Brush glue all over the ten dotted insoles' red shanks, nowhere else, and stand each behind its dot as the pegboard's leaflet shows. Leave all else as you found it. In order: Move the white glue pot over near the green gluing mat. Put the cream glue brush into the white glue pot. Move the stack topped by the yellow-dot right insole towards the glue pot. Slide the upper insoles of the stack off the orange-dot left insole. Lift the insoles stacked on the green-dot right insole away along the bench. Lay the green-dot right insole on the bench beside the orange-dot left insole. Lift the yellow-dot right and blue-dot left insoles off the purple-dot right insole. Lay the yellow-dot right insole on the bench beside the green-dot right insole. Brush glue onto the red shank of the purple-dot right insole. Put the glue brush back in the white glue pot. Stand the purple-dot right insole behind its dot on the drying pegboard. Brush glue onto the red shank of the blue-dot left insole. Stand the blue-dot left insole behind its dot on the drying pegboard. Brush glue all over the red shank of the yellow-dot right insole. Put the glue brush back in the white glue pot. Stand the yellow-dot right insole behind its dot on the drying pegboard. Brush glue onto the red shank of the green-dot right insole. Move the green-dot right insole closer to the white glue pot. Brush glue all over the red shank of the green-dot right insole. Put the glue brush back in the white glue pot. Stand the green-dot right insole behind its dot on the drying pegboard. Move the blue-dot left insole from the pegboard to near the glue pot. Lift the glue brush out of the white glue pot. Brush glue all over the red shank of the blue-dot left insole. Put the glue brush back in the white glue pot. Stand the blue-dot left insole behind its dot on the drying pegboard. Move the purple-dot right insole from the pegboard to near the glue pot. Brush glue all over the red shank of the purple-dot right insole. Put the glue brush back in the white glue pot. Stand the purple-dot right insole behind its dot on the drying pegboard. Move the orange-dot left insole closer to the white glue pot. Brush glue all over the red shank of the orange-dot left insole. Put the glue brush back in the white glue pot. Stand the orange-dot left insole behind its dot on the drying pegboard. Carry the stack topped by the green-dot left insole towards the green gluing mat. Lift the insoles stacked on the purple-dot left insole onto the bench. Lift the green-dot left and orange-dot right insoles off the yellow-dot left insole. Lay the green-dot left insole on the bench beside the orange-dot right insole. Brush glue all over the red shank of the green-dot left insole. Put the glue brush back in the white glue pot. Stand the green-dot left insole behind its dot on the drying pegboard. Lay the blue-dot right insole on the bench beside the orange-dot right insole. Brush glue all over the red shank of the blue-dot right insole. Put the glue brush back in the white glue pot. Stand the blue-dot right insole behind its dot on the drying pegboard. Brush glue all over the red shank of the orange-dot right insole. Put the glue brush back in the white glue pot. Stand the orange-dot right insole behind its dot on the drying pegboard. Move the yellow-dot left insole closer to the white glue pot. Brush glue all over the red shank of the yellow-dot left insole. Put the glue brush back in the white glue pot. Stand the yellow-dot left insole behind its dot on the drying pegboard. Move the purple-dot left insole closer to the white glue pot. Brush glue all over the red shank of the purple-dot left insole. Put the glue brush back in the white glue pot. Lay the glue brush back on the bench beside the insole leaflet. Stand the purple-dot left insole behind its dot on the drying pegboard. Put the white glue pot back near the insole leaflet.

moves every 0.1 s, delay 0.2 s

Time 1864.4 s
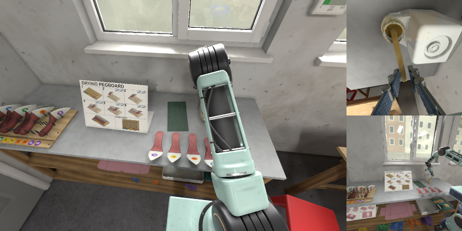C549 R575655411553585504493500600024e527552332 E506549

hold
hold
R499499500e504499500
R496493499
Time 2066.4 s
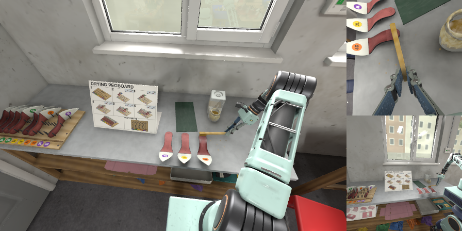C549 R587683372449585484503520598013e586567329 E506549

R500503500498500500500
R502505514497500499500
R502505518497500499500
R503504519498500499500
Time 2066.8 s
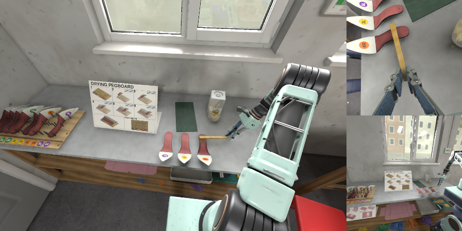C549 R587683365450585484503521598013e586560326 E506549

R503504520498500499500
R503505520500500499500
R502504516502500499500
R500497500503500500500
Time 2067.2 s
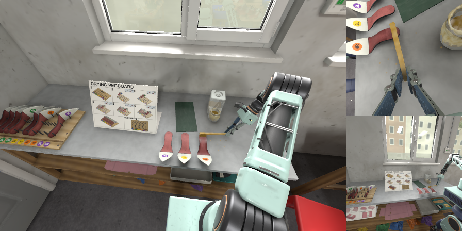C549 R588685374451585480503524597013e585569330 E506549

R497490482503500500500
R495489468503500500500
R495493465
R497499480499500500500
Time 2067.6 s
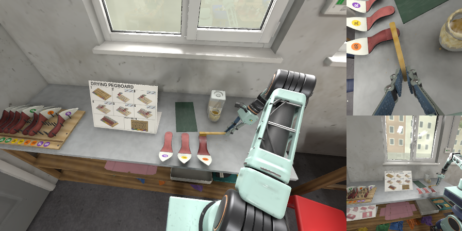C549 R587683371451586484503520598013e585566329 E506549

R500504500
R502505514497499500500
R503505518497500499500
R503505519498500499500
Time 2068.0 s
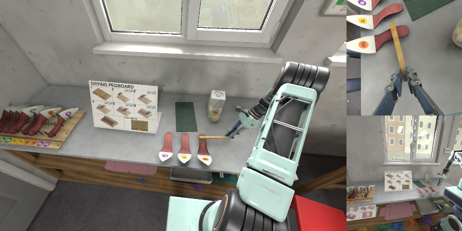C549 R587683366451586484503520598013e585559326 E506549

R503504519498500499500
R503504520500500499500
R502503517502500499500
R500497500503500500500
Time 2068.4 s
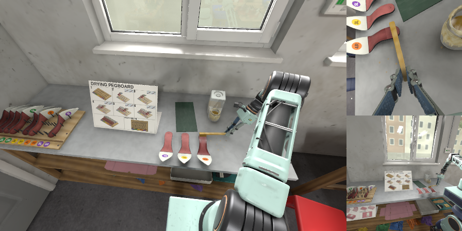C549 R588685373452586480503524597013e584568330 E506549

R497491481503500500500
R495490468
R495493465501500500500
R497499481
